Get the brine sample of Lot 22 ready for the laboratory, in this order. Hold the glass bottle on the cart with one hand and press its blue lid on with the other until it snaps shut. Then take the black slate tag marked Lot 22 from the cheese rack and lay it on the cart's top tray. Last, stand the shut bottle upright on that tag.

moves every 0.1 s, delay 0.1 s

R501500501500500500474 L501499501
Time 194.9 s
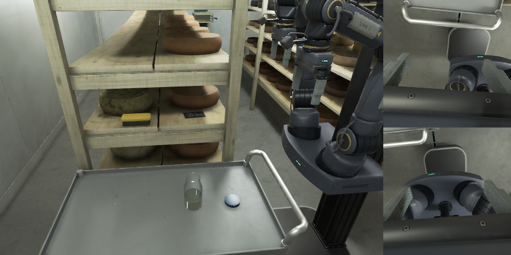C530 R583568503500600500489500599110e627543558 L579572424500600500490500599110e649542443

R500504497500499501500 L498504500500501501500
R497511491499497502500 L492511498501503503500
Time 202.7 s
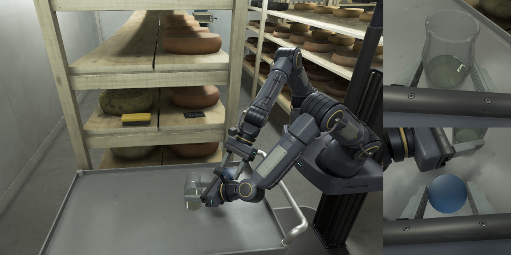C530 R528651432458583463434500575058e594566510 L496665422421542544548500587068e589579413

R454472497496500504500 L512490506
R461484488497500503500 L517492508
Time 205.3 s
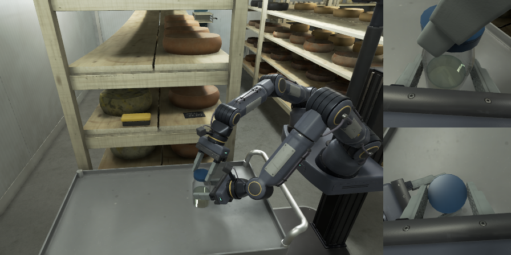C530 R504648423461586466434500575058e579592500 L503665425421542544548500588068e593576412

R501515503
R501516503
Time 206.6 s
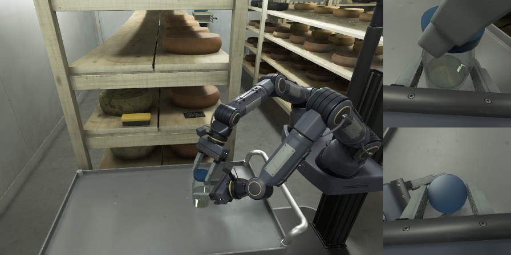C530 R504648423462586466434500575058e579592500 L503665425421542544548500588068e593576412

hold
hold
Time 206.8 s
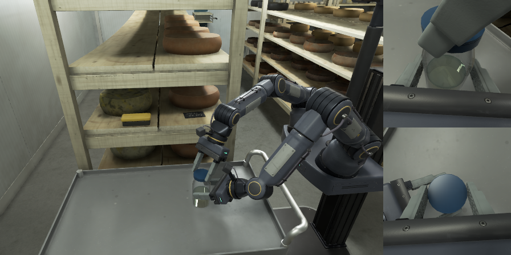C530 R504648423462586467434500575058e579592500 L503665425421542544548500587068e593576412

hold
R501496502500500500516 L501500501499500500500
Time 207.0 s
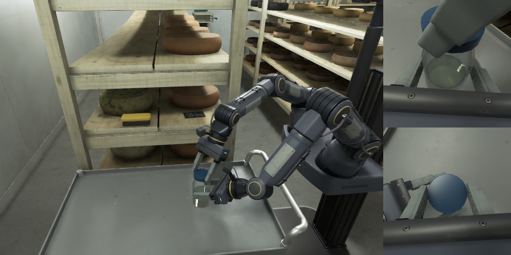C530 R504648423462586467434500575058e579592500 L503665425421542544548499587068e593576412

hold
hold
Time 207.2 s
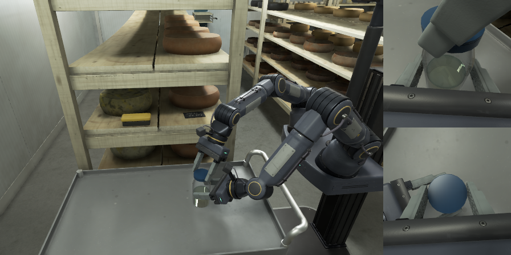C530 R504648423462586467434500575058e579592500 L503665425421542544548499587068e593576412

hold
hold
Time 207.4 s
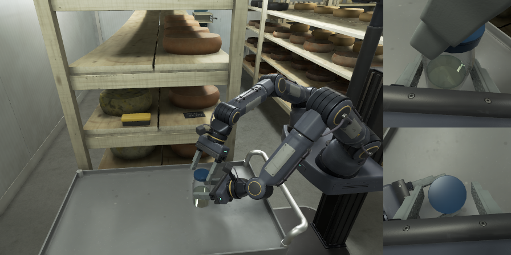C530 R504647423462586467434500575074e579592500 L503665425421542544548500587068e593576412

hold
R504496504
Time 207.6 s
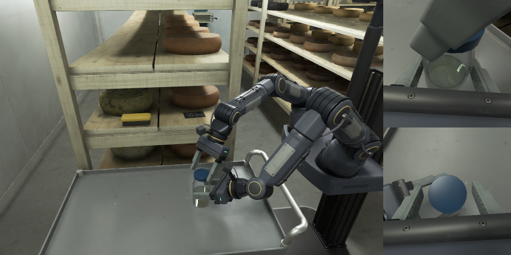C530 R504647423462586467434500575074e579592500 L503665425421542544549500587068e593576412

R508487507
R516481514500502501504
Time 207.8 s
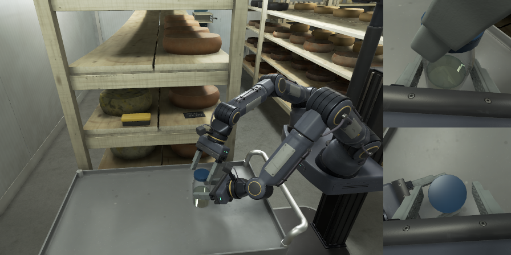C530 R504647423462586467434500575074e580591501 L503665425421542544549500587068e593576412

R525484522499504502500
R534487528499506502500
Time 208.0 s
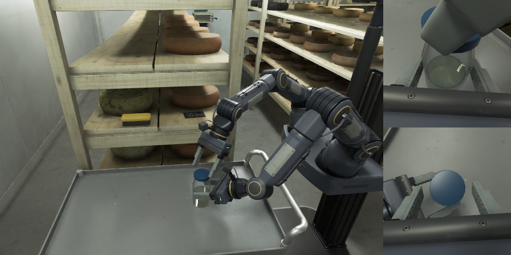C530 R507643425461586467435499576074e581585503 L503665425421542544549500587068e593576412

R540490534499507502500
R544492538499508501500
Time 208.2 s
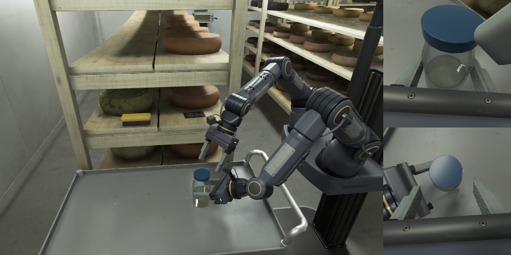C530 R513640431458585468438499578078e587573509 L503665425421542544548500587068e593576412

R545493540498509501500
R545493540498509502500
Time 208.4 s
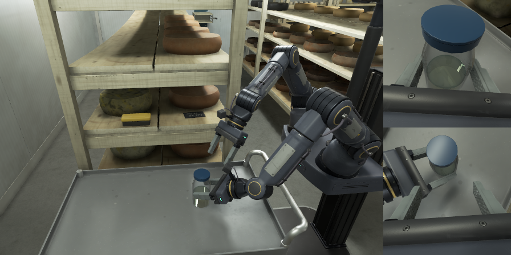C530 R522639438455584469442499582078e594563514 L503665425421542544549500587068e593576412

R546494539499508502500
R546494540499508502500
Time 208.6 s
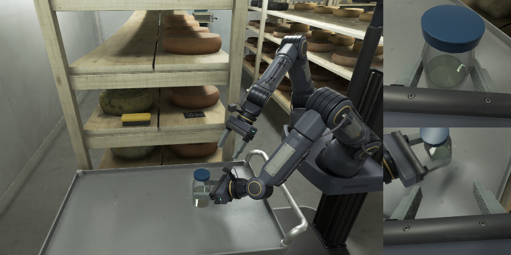C530 R533637448451582471449500586078e608552522 L503665425421542544548500587068e593576412

R544493542499509501500
R539493544499509501500
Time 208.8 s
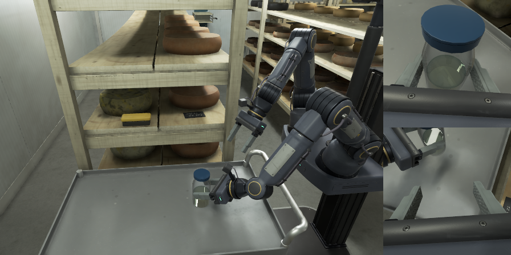C530 R540636454449582473453500588078e613550524 L503665425421542544548500587068e593576412

R535493549499510502500
R529494552499510503500
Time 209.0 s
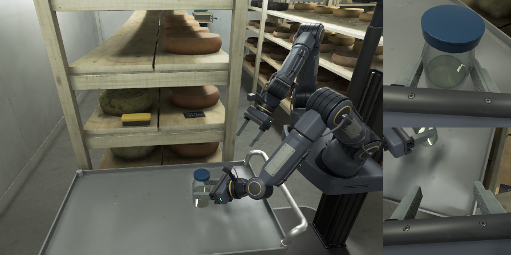C530 R548634463447581475459501591078e622545530 L503665425421542544549500587068e593576412

R522493556499510502500
R516493559499509502500
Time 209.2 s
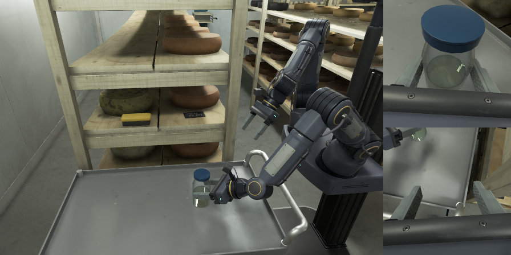C530 R554633473443579478465501594078e630543537 L503665425421542544548500587068e593576412

R508494560500509502500
R502495561500509502500
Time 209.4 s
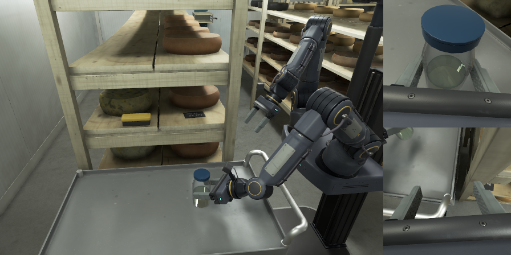C530 R558631485441578480471503596078e635542547 L503665425421542544548500587068e593576412

R497494561499509502500
R493494561499509503500
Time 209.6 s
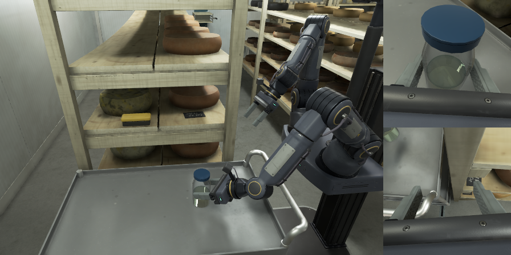C530 R559630497439577483477503597078e637542557 L503665425421542544548500587068e593576412

R488495560500509503500
R481495556500509502500
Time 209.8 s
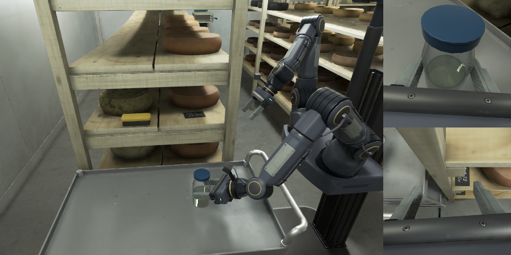C530 R557629510437576486483504598078e637544570 L503665425421542544548500587068e593576412

R467496544499509502500
R454498528499508502500
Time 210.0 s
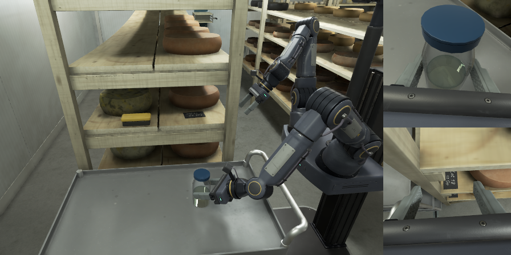C530 R554629521435575489489504599078e636547580 L503665425421542544548500587068e593576412

R445499513500507502500
R442499503500505502500
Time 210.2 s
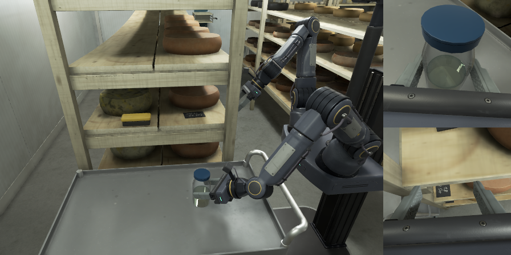C530 R542629528434574493495506600078e634544568 L503665425421542544548500587068e593576412

R443500498500504502500
R446501497499504502500
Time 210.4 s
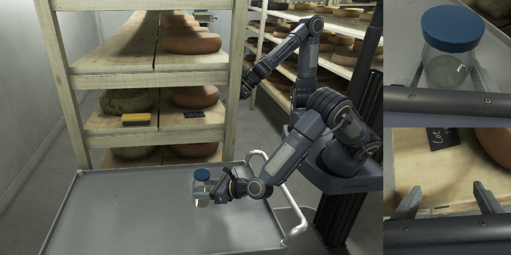C530 R533629529433574495498506600078e632543561 L503665425421542544549500587068e593576412

R459501497499503502500
R472500498
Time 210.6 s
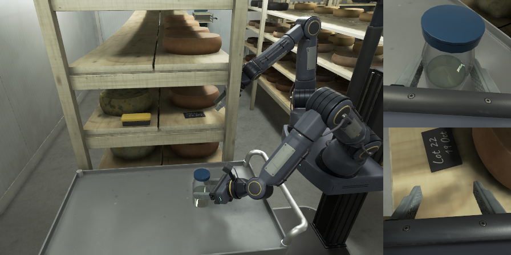C530 R519629528432573497502506600078e621544550 L503665425421542544549500587068e593576412

R487499499500501501500
hold
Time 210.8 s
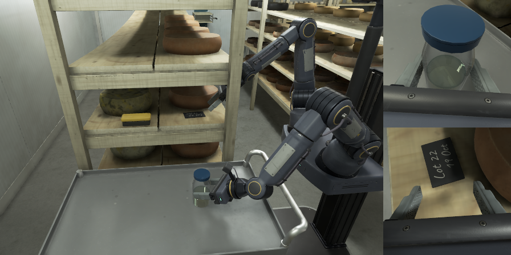C530 R515629528431573497502507600078e619544549 L503665425421542544549500587068e593576412

hold
R501500500
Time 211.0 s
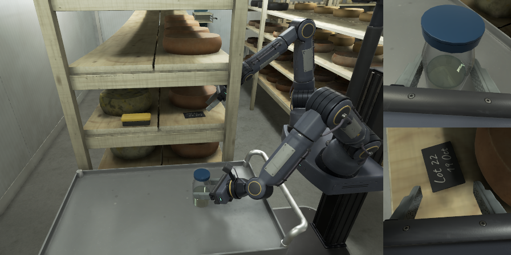C530 R514629528431572497503506600078e618544548 L503665425421542544549500587068e593576412

hold
hold
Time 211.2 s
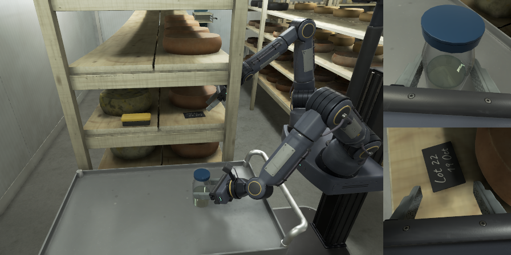C530 R514629528431572497503506600078e618544548 L503665425421542544548500587068e593576412

R501500500
hold
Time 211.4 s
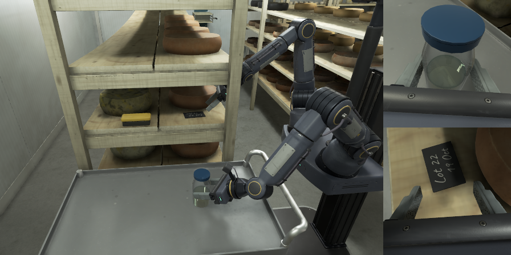C530 R514629528431572497503506600078e618544548 L503665425421542544549500587068e593576412

hold
R499500500
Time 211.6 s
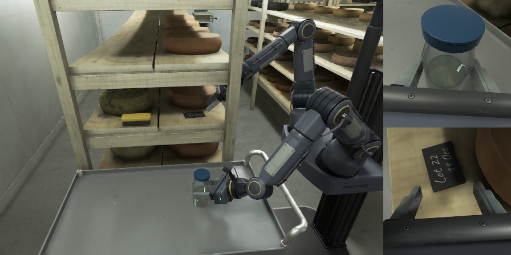C530 R514629528431572497503506600078e618544548 L503665425421542544549500587068e593576412

R492501499500499501500
R483502497500498502500
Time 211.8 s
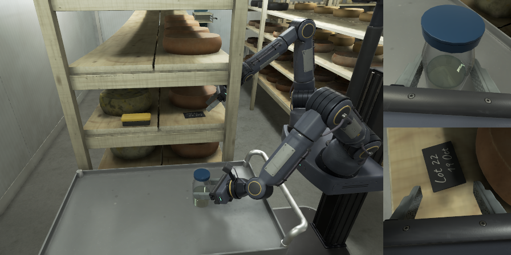C530 R514629528431572497503506600078e618544548 L503665425421542544548500587068e593576412

R475503496500497502500
R470505496500497502500
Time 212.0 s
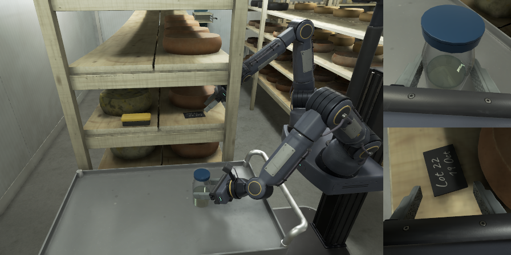C530 R509630527430571496501506600078e612546546 L503665425421542544549500587068e593576412

R472509498500498502500
R476513499
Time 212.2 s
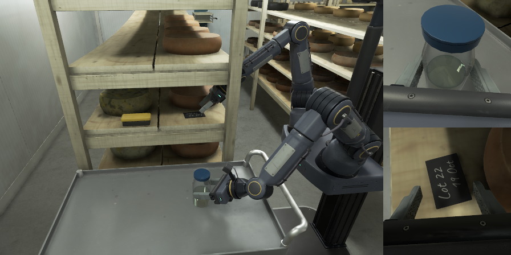C530 R504631526429571495499506600078e609547546 L503665425421542544549500587068e593576412

R484512500
R491510500
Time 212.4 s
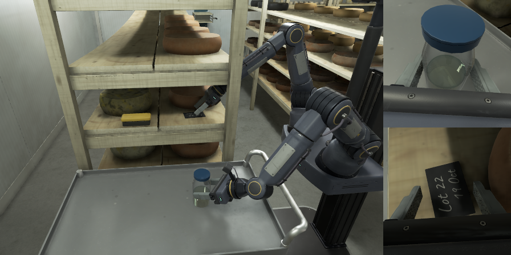C530 R499634526429570495499506600078e604549545 L503665425421542544549500587068e593576412

R497508500
R499508500
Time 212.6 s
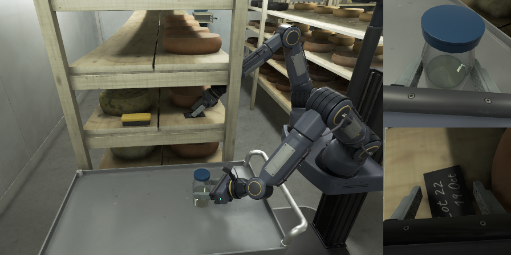C530 R496636526429570495499506600078e601551544 L503665425421542544549500587068e593576412

R500505501
hold
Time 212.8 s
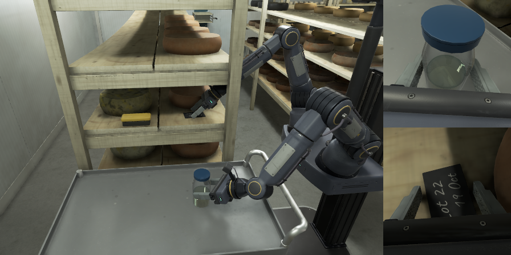C530 R496638525428570494498506600078e600551543 L503665425421542544548500587068e593576412

hold
R501503501500500500460
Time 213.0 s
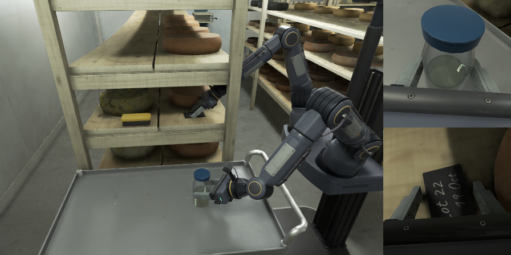C530 R496638525428569494498506600078e600551543 L503665425421542544548500587068e593576412

R501503501500500500460
R500503501500500499460
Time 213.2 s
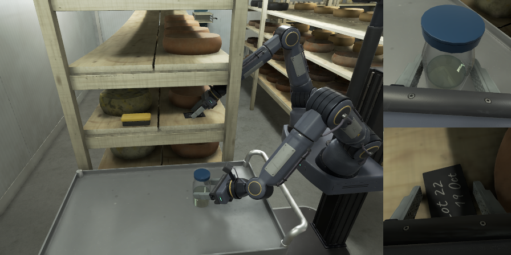C530 R496638525428569494498506600078e600551542 L503665425421542544549500587068e593576412

hold
R500503501500500500460
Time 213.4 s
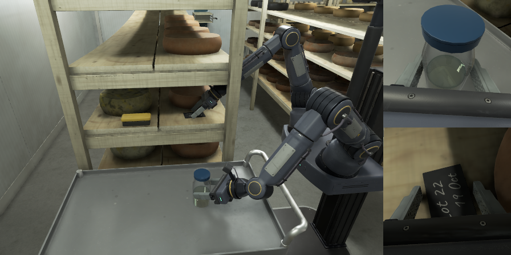C530 R496638525428570494498506600069e600551543 L503665425421542544549500587068e593576412

R501503501500500500490
R501503501500500499490
